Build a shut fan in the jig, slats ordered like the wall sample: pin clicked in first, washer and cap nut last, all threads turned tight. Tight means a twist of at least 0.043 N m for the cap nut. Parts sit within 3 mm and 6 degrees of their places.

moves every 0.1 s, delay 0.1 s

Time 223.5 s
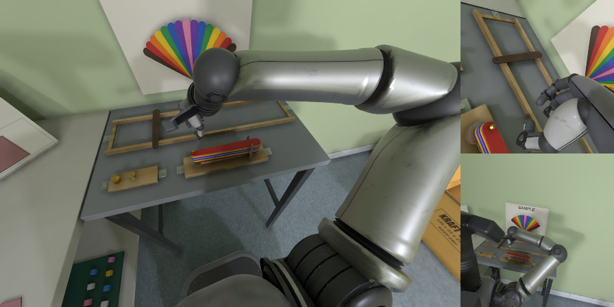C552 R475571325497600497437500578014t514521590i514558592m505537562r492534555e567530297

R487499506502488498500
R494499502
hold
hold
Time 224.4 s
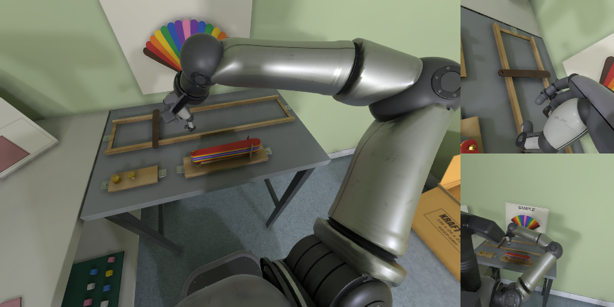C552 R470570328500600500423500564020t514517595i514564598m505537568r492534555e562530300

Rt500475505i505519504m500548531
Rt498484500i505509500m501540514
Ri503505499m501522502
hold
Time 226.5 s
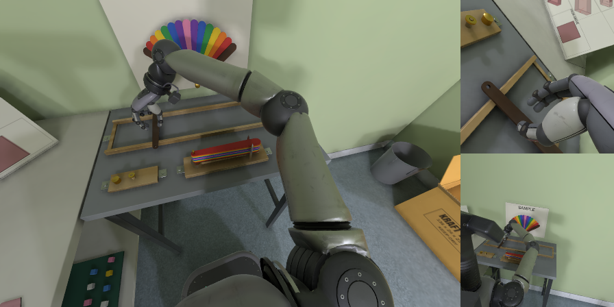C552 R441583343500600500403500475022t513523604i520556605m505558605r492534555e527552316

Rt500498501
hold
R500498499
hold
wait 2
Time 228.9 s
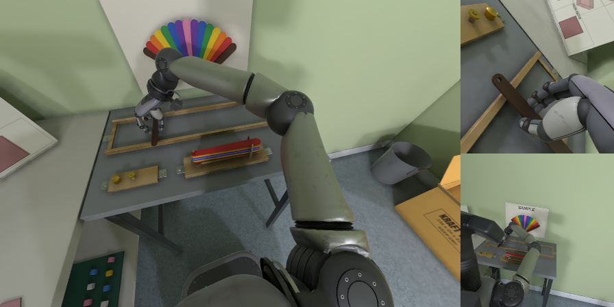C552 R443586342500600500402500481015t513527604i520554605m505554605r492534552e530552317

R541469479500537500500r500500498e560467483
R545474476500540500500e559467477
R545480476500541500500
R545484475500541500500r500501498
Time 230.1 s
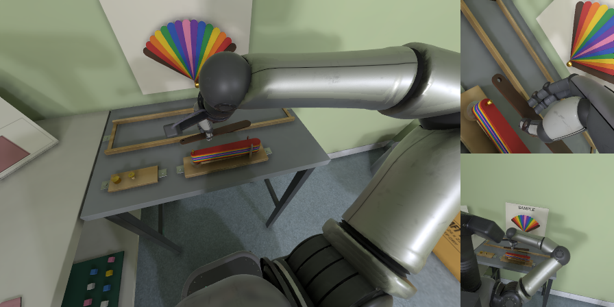C552 R487570321500600500462499593015t513526604i520554605m505554605r492536547e571527291

hold
R504501498
hold
hold
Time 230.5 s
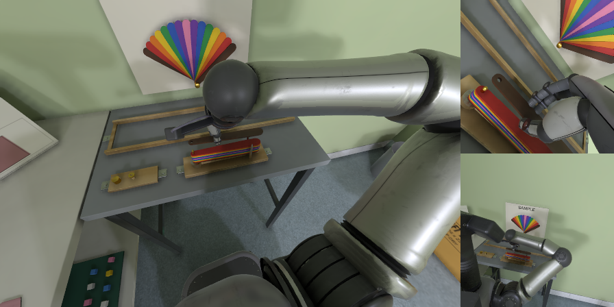C552 R491571319500600500475500597015t513526604i520554605m505554605r492536547e573529290

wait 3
R497500499
hold
hold
R499500500
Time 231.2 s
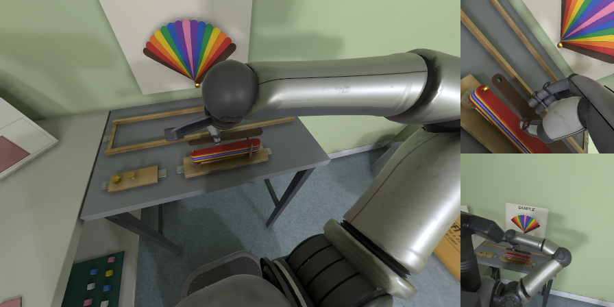C552 R491571318500600500475500597015t513526604i520554605m505554605r492536547e573528291

hold
hold
R499507497
R499513496
R499515496
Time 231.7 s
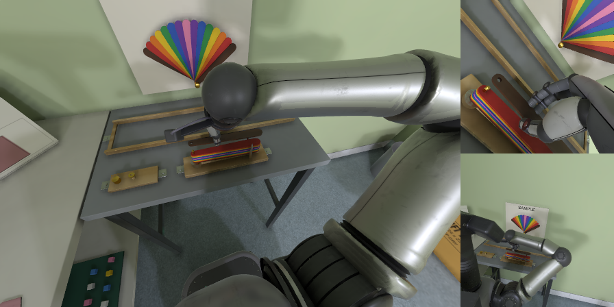C552 R491572318500600500474500597015t513526604i520554605m505554605r492536547e573528291

R499511498
R498507499
R499505499
R499505499t500512497
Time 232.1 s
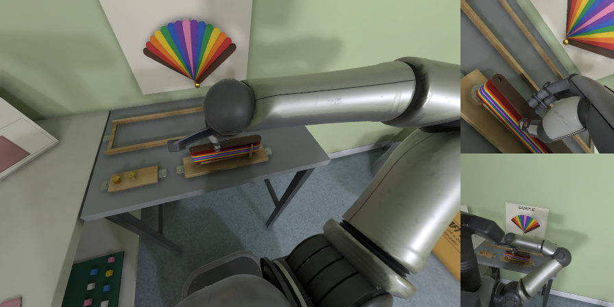C552 R491576318500600500475500597015t513526604i520554605m505554605r492536547e573529291

R499506499
hold
hold
hold
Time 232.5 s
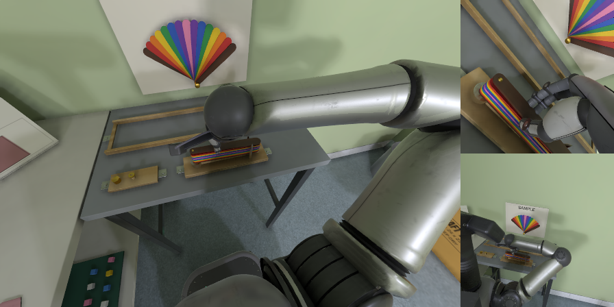C552 R491578317500600500475500597015t512526605i520553605m505554605r492536547e573529292

hold
R499502500
R499504500t500509497i500496499m500495498
Rt500503499i500499499m500498499
R499501499t500499500i500501500m500501500
Rt500498500i500502500m500503500
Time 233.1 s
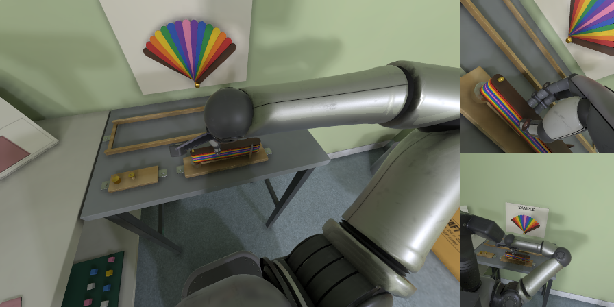C552 R491579318500600500475500597016t512525605i520554605m505554605r492536547e573529292

Rt500497500i500504500m500504500
hold
Rt500497500r500499502
Ri500500501r500499504
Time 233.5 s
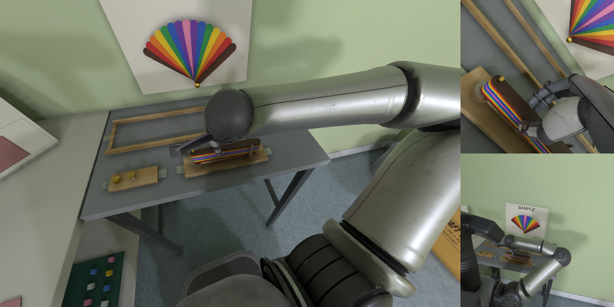C552 R491579317500600500475500597022t512522605i520557605m505558605r492536547e573529292

R498499499r500499504
R489495497r500499505
R477491494r500499504
R458491489i500501500r500500503e458478507
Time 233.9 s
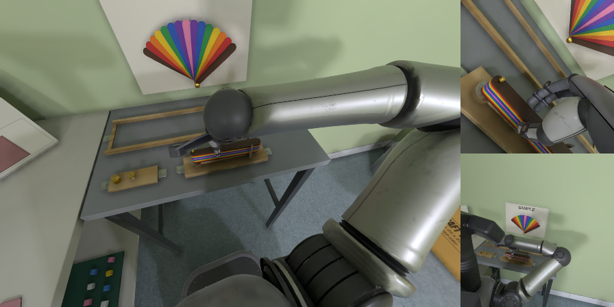C552 R490579317500600500475500597024t512521605i520557605m505558605r492534552e572529292

R443494485r500500502e442475509
R433499482e431476508
R429502481e426480503
R429505481e426486500
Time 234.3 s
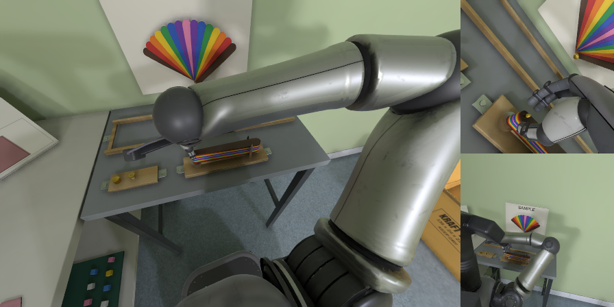C552 R473576313501600500475500597025t512521605i520558605m505558605r492534555e554521294

R430507481500500501500e427493497
R435509482e432499495
R442511483e440504493
R456511487e455506494
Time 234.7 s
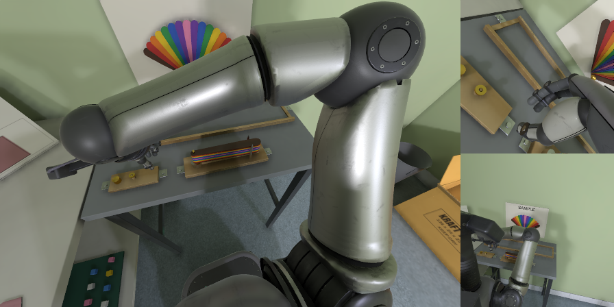C552 R450579307501600500475500597025t512521605i520558606m505558605r492534555e529517294

R471511492
R485507496
hold
hold
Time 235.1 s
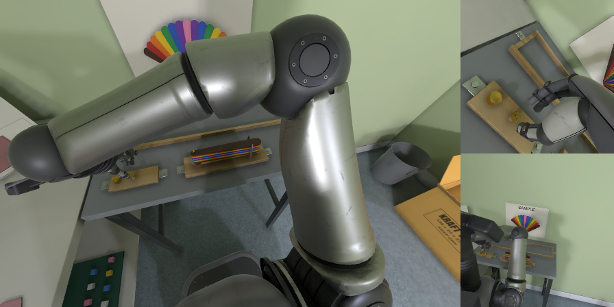C552 R437582303500600500475500597025t512521605i520558606m505558605r492534555e516519292

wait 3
R501500500
hold
R501500500
hold
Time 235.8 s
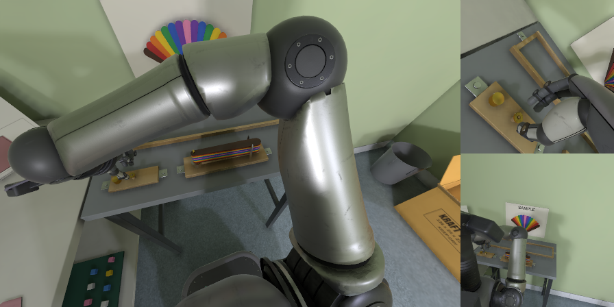C552 R437583303500600500475500597025t512521605i520558606m505558605r492534555e516519292

hold
R500504500
R500509499
R500513499
R500513499
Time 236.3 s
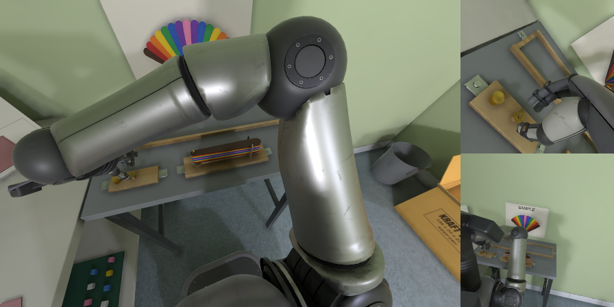C552 R437584303500600500475500597025t512521605i520558606m505558605r492534555e516519292

R500510500
R500507500t500505500i500495500m500497501
R500504500t500506500i500494500m500496501
Ri500494500m500495500
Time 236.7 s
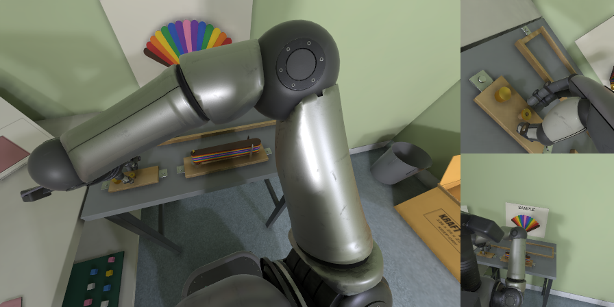C552 R437588303500600500475500597023t512522605i520557606m505558605r492534555e515520292

R499501499t500505500i500494500m500494500
Rt500505500i500494500m500494500
Rt500505500m500495500
Rt501504499i499498499m500499499
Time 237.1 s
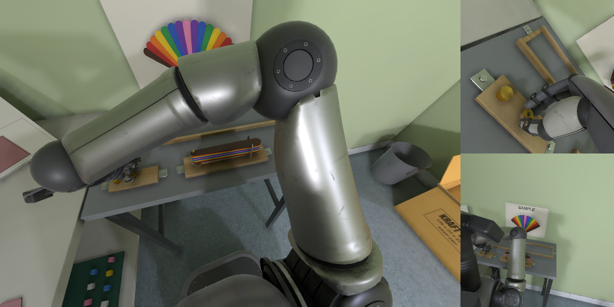C552 R437589303500600500475500597010t512528605i520550606m505550606r492534555e514520292

Rt502506497i499497498m500499498r500500498
Rt501504498i499498499m500500499
Rt500501500i500499500m500500501r500500499
Rt499498501i500500501r500500501
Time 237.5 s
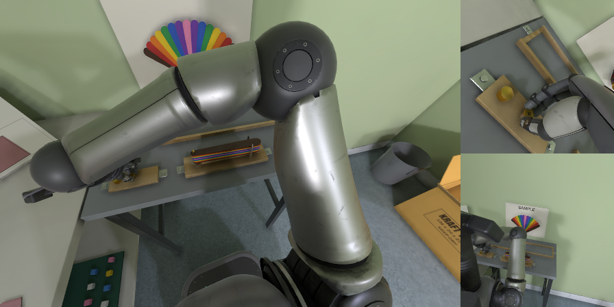C552 R437589303500600500475500597009t512529604i520550606m505550605r492534554e514520292

Rt499497501i500501500m500502501
Rt500496500i500503500m500503500
Rt500495500i500504500m500505500r500500501
Rt500494500i500508500m500507500
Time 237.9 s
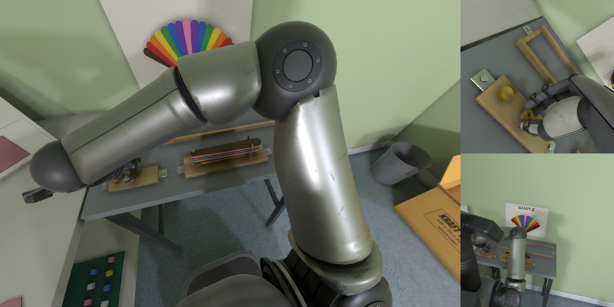C552 R437589303500600500475500597014t512525605i520552606m505552606r492534555e514520292

Ri500506499m500505499
Rt501498499i500503499
hold
R500497500
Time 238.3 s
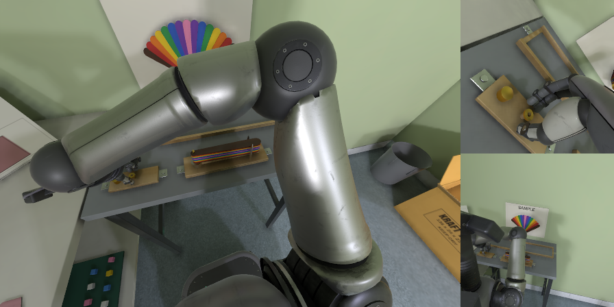C552 R437589303500600500475500597025t512520604i520559605m505558605r492534555e514520292

R500488500
R500478500e506497499
R501480499
hold
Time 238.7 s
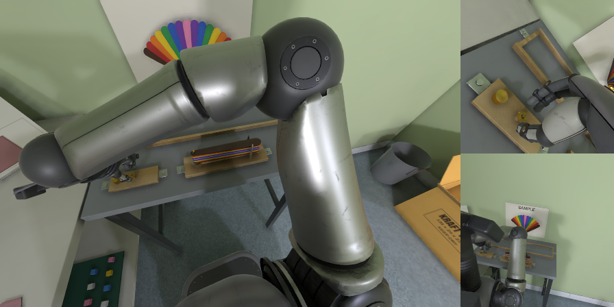C552 R437583303500600500475500597026t513520604i520558605m505558605r492534555e516519292

hold
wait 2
R499498500
hold
hold
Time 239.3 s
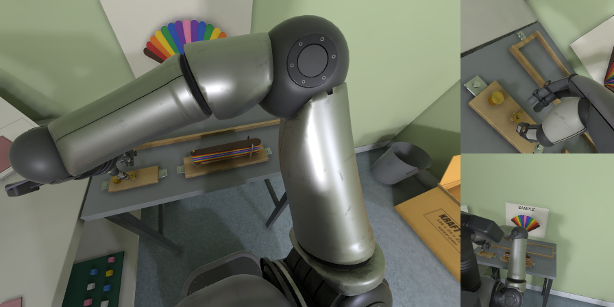C552 R437582303500600500475500597026t513520604i520558605m505558605r492534555e516519292

R500501499
hold
hold
hold
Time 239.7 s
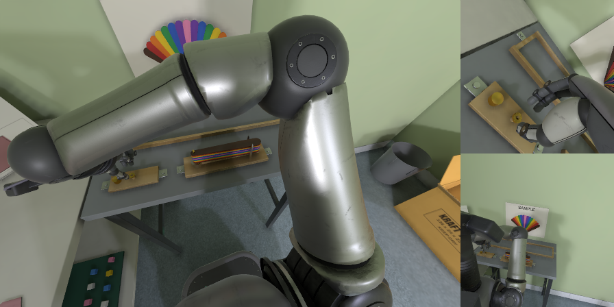C552 R437582303500600500475500597026t513520604i520558605m505558605r492534555e516519292

R500500500
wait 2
R500505499
R500510498
R500514498
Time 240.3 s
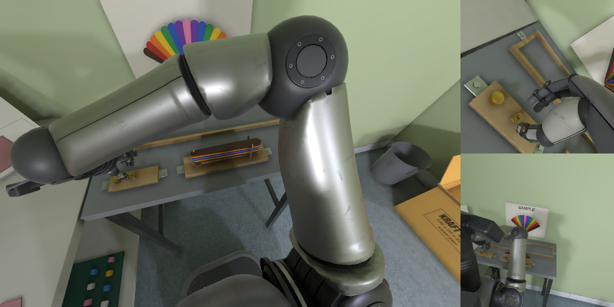C552 R437583303500600500475500597026t513520604i520558605m505558605r492534555e516519292

R499513499
R499510500
R500506500t500503500i500496500m500496500
R500504500t500504500i500495500
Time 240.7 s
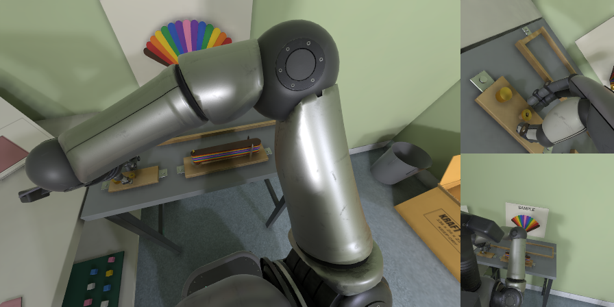C552 R437588303500600500475500597024t513521604i520558605m505557605r492534555e515520292

Ri500495500m500495500
Rt500503500i500495500m500495500
R500500499t500503500i500495500m500495500
Rt500503500i500495500m500495500
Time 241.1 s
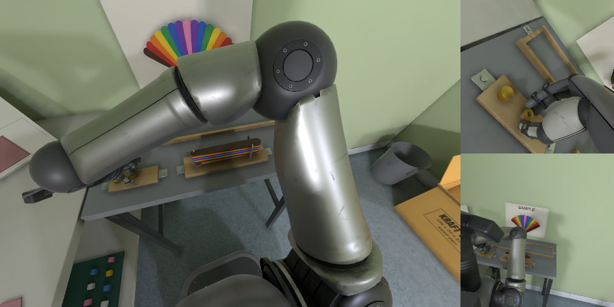C552 R437589303500600500475500597015t513524604i520552605m505552605r492534555e514520292

Rt500503500i500496500m500496500
Rt500503501i499500500m500501500
Rt500504500i499500499
Rt500501500i499496499m500498499
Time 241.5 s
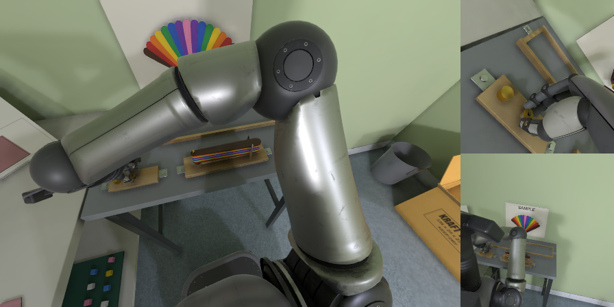C552 R437589303500600500475500597011t513527605i520551606m505550606r492534555e515520292

Rt500504498i499493498m500494498r500500499
Rt500505498m500493498r500500497
Rm500495498
Rt501506498m500497499
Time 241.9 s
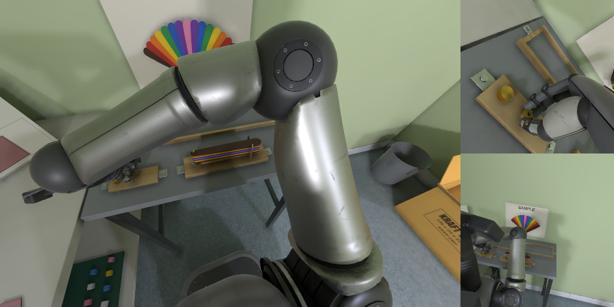C552 R437589303500600500475500597008t512528604i520549606m505548605r492534553e515520292

Rr500500498
Rr500500498
Rr500500498
R501496499
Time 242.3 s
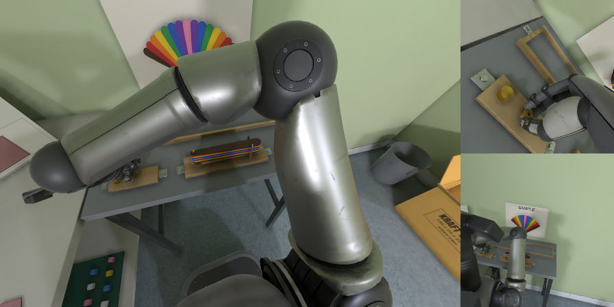C552 R437589303500600500475500597008t513528604i520549606m505548605r492534551e515520292

R506485500r500501498
R516473503e522493501
R535465508m500497499e542491504
R552463514t500501500r500501499e560492505
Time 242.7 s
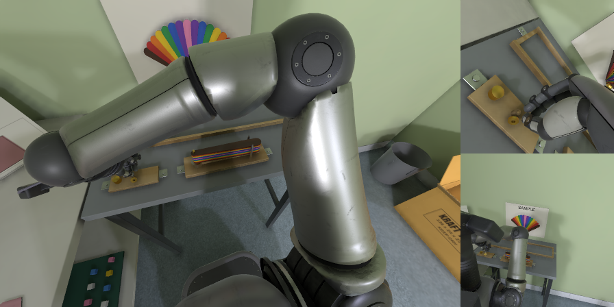C552 R442582304500600500475500597000t514533602i519544604m505545604r492535549e521518293

R560470516t499496502i501503501m500502501r500499506e566495503
R543482511m500501501r500499507
Rt500502500i500499500m500499500r500499504
Rt500499500i500501500m500501500r500500502
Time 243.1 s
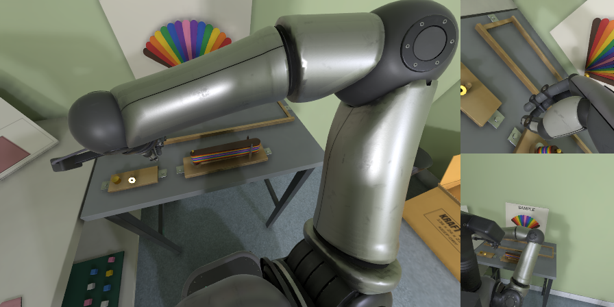C552 R457574308499600500475500597003t513530604i520547605m505546605r492534554e537517293

R499500500t500504499i500499500m500499499r499500500
Rt500499500i500501500m500501500r500500501
Rt500502500m500499500
Rt500497501i500505502m500498499
Rt500485503i500518504m499491489
